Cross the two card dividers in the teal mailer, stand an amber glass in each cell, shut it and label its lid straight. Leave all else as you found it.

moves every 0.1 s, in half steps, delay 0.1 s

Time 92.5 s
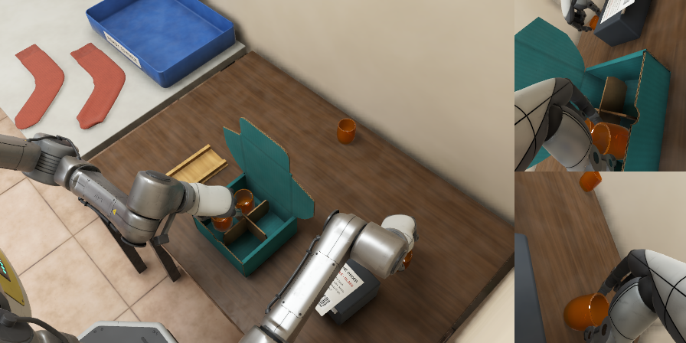C555 R563745361533594490529500596028t513518634i517577635m507549568r489546560e475708287 L464740385497594534400499494028t513481634i516423635m507451568r489453560e367712410

L497512498
hold
L497498501
hold
hold
hold
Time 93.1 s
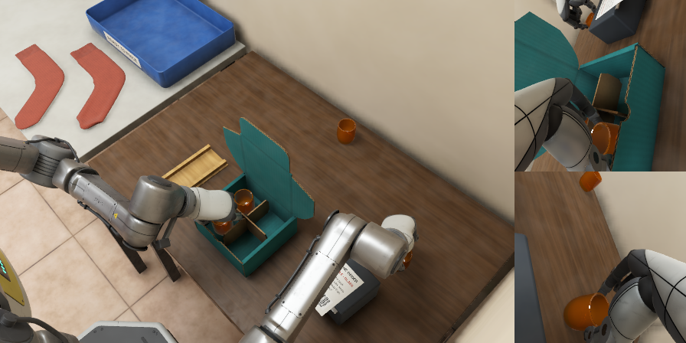C555 R563745361533594490529500596028t513518634i517577635m507549568r489546560e475708287 L464743385498594534400500494028t513481634i516423635m507451568r489453560e365713409

R498492499 Lt501494499i501507499
R498482499 Lt500499500i500501500
R497464501 L498496499t500501500i500499500
R491448499 L498494499e505492508
R470436488500496500500e501500491 L497488501i500499500
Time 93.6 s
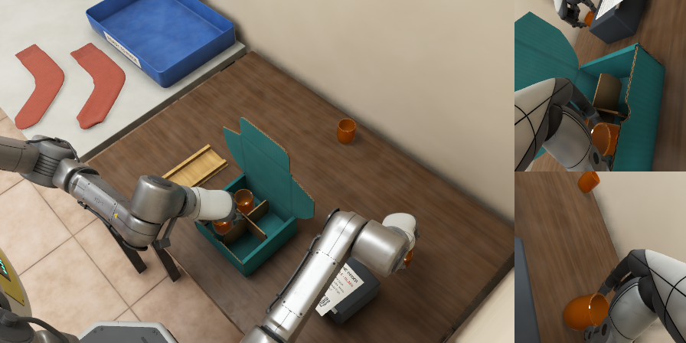C555 R563741361533594490529500596028t513518634i517577635m507549568r489546560e476707287 L464743385498594534400500494030t513482634i516421636m507451568r489453560e365713409

R445430478500490500500 L497478501
R426436471500488500500 L496462500
R416444465499486502500 L496444500
R413450466499486502500t503513498i500488498 L489426510502500501500i500498500m500501505r500502504
R412450467499486502500 L483414525503498499500t500498500m500502508r500501505
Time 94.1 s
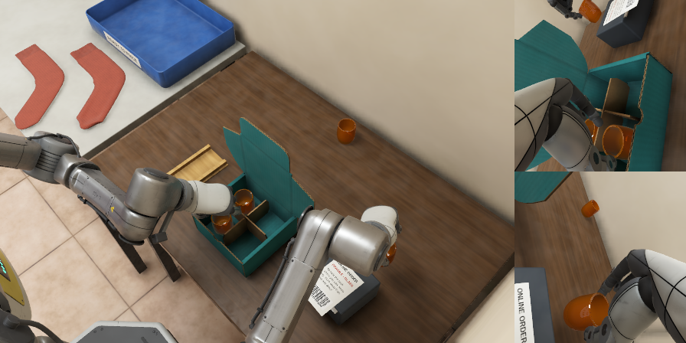C555 R548725355534594493520499598028t513518634i517577635m507549568r489546560e472710277 L464735385498594534400500494030t513482634i516421636m507451568r489453560e368711411

R410452471499484502500 L466426547504496500500m500502508r500501506
R407454476499484502500e482510472 L452442567506496501500m500500506r500501506e474478550
R403462490499484502500e480512487 L443450578506494501500m500499504e462478554
R402472511498484503500 L442454579504494500500m500499503r500501504e457478551
R408488535498486503500 L445454579504494500500r500501502
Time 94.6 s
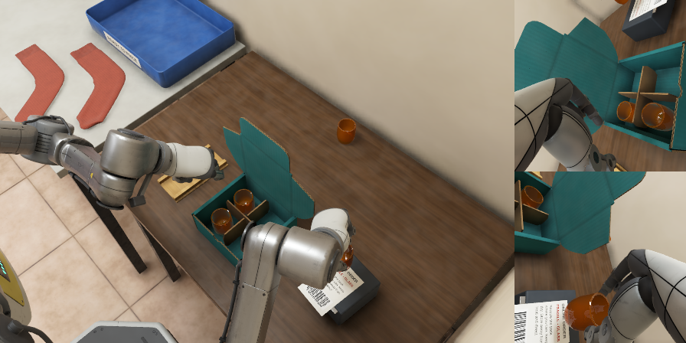C555 R524713349536593498506499600028t513519634i515577635m507549568r489546560e466714268 L454717399497593537400500491029t514480634i516419636m507453578r489456569e364706421

R417502555499488502500 L446454577506494501500
R427516570501490503500 L446454577506494501500
R437524576501492503500e476514555 L447458571506494501500
R443528582500494500500 L467474543
R444528583500494500500 L487490513
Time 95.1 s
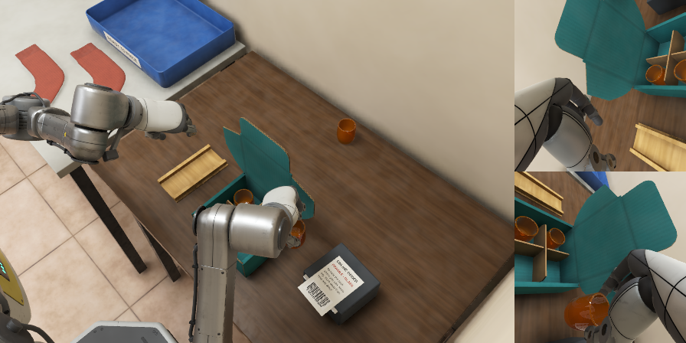C555 R503715364534594501496500600028t513519634i515577635m507549568r489546560e460718277 L440705420495591541401501486029t514480634i516419636m507453580r489457571e351700433

R446528582502494501500
R451526573502494501500
R468514544
R487502513
hold
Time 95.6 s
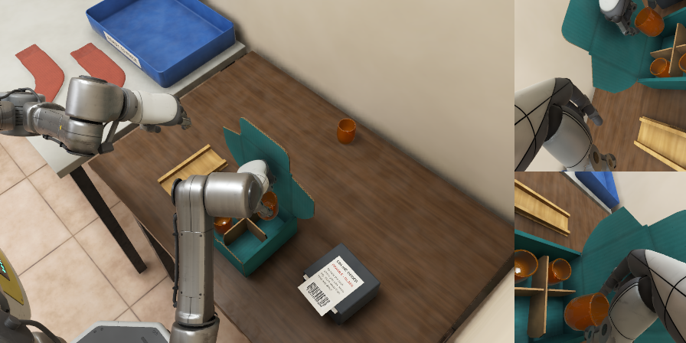C555 R491722384534594502491501600028t513519634i515577635m507549568r489546560e455719290 L438704422494591542401500486029t514480634i516419636m507453580r489457571e350699434

hold
hold
hold
hold
R501500498
hold
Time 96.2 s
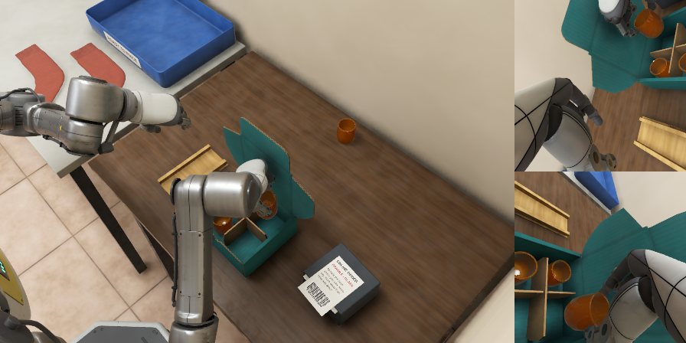C555 R490722384534594503491500600028t513519634i515577635m507549568r489546560e455720290 L438704422494591542401500486029t514480634i516419636m507453580r489457571e350699434

R499498497
hold
hold
R500516496501500498500t501512498i502487497
R501538494504500498500t501512498
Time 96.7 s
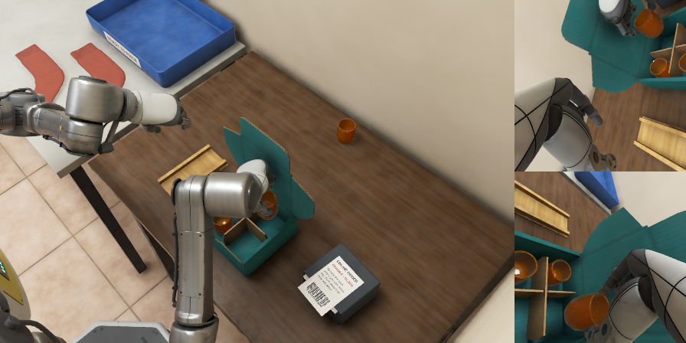C555 R491722384534594503491500600028t513519634i515577635m507549568r489546560e455720290 L438704422494591542401500486029t514480634i516419636m507453580r489457571e350699434

R499554495t501512498e474514477
R499560497t501513498e471514482
R498560499t501513498
R498558499t501513498
R499544497t501513498
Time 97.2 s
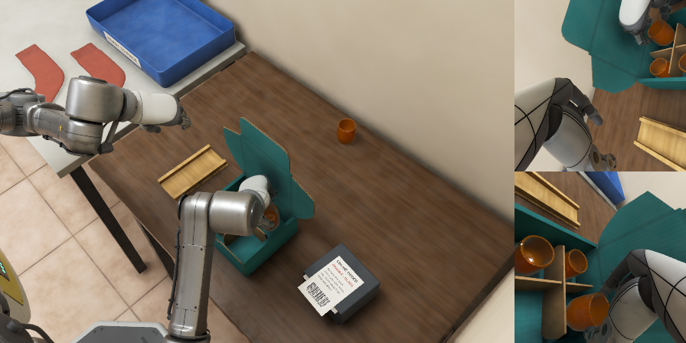C555 R491736384534594504491499600028t513518634i516577635m507549568r489546560e448723284 L438704422494591542401500486029t514480634i516419636m507453580r489457571e350700434

R499528497t501513498
R498512499t501513498
Rt501513498
Rt501513498
Rt501513498
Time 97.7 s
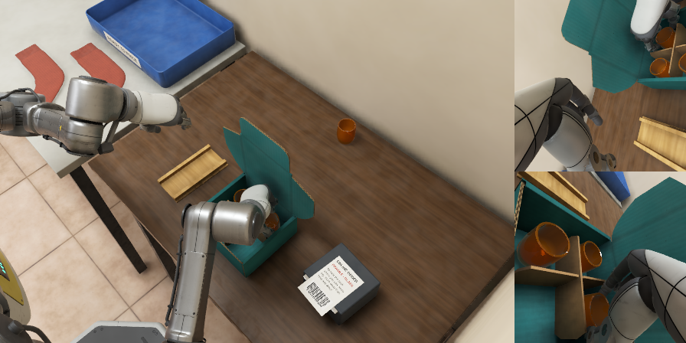C555 R491744384535594504491499600028t513518634i516577635m507549568r489546560e446724282 L438704422494591542401500486029t514480634i516419636m507453580r489457571e350700434

Rt500510499i501491498
Rt500503500i500497500
Rt500499500i500501500
R499496497
R499494497t500499500
R498488499
R498478499
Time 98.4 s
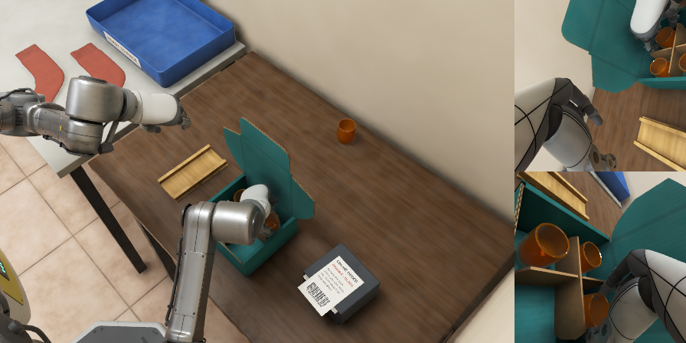C555 R491743384535594504491499600030t513517634i516579635m507549568r489546560e446724282 L438704422494591542401500486029t514480634i516419636m507453580r489457571e350700434

R498462496
R494446491
R487430476t500502500i500503500m500499505r500498505
R485420456t500503500m500499506
R506426436m500500506r500499506e521492480
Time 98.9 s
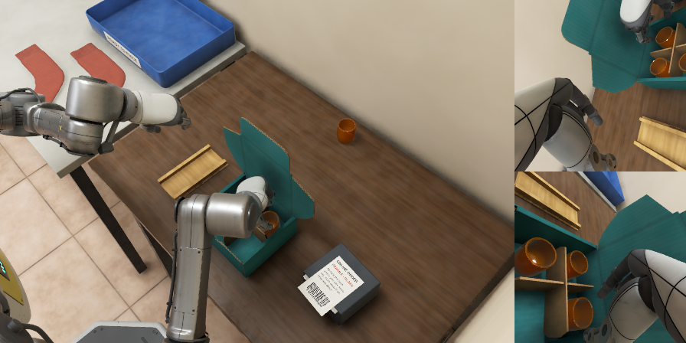C555 R489732381535594505491498600030t513517634i516579635m507548569r489546561e449723283 L439704422494591542401500486029t514480634i516419636m507453580r489457571e350700434

R532440424499502502500m500500506r500499506
R546448418t500501500m500500506r500499505
R550452418497502501500
R550452418m500500502r500500502
R549450420497502501500e537478459
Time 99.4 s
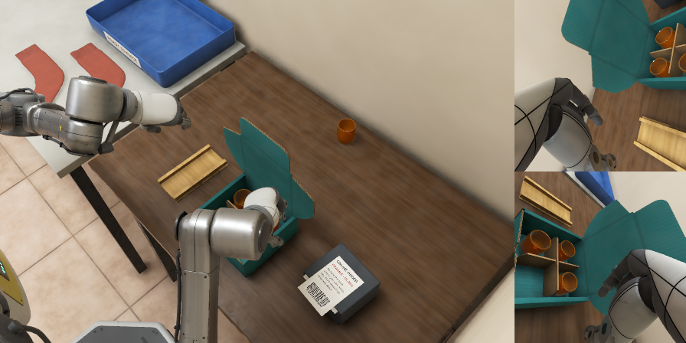C555 R497715362535594504492499600029t513519634i516581635m507547579r489543570e457719272 L439704422494591542401500486029t514480634i516419636m507453580r489457571e350700434

R549450420497504501500m500500501e536476461
R546454425e533474461
R529470452
hold
R498498499
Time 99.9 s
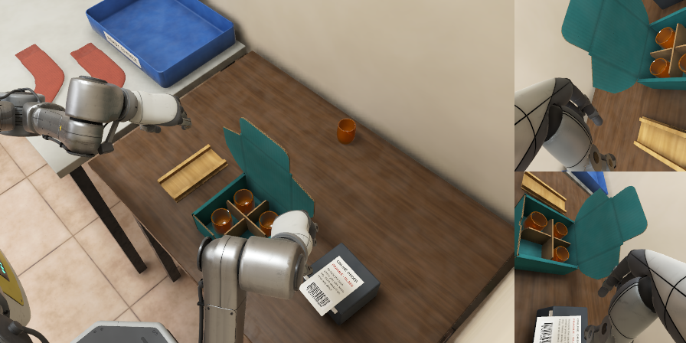C555 R509704343534594503494500600028t513520634i516581635m507547580r489544571e465713262 L439704422494591542401500486029t514480634i516419636m507453580r489457571e349699434

hold
hold
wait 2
R497498501
hold
hold
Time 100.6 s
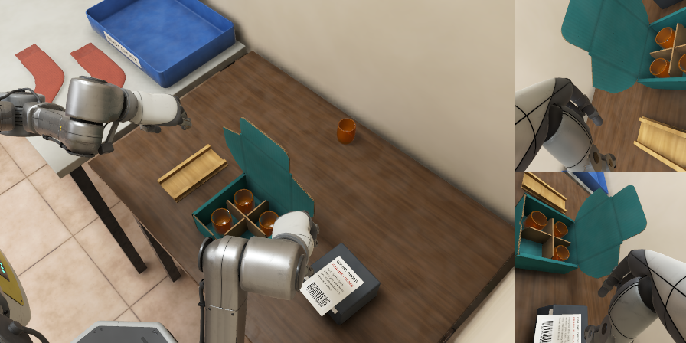C555 R509704343534594502494500600028t513520634i516581635m507547580r489544571e465713262 L439704422494591542401500486029t514480634i516419636m507453580r489457571e350699434

hold
B503500500
B512500500
B525500500
B536501500
B543501500
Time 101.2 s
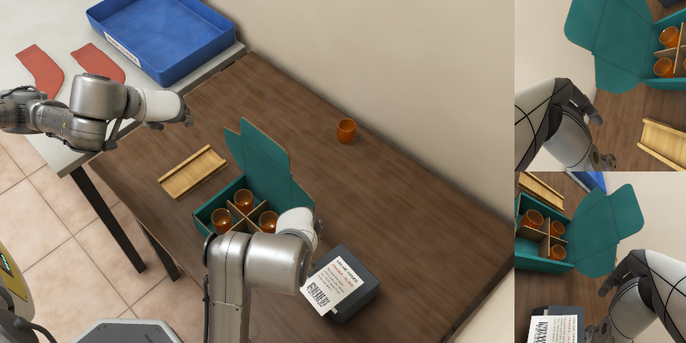C555 R512703345535594502494500600028t513520634i516581635m507547580r489544571e469713265 L442703425495590542401501486029t514480634i516419636m507453580r489457571e354699438

B547501500
B546501499
B541501499
B532500500
B520500500
